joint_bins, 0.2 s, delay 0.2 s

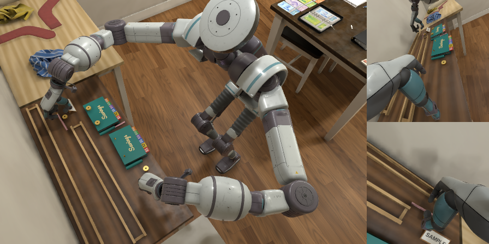R joints 106 54 -57 94 61 -80 34, 858 -352 75, -10 0 -100, 100 -1 -10, 15, tips 24 32 133, 26 81 135, 9 54 93. L joints 109 62 -64 106 102 -69 -28, 717 247 88, 0 1 -100, -37 93 0, 83, tips 21 14 152, 21 -124 154, 9 -54 93. Torso joints 275. Camera 874 633 1218, -34 -43 -83, -80 60 1

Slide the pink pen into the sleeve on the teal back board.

124 128 128 130 121 134 132 28 128 126 127 128 127 128 128 128 128 128 128 128 128 128 128 128 177 128 128 128 128 128 128 128 128 128 128
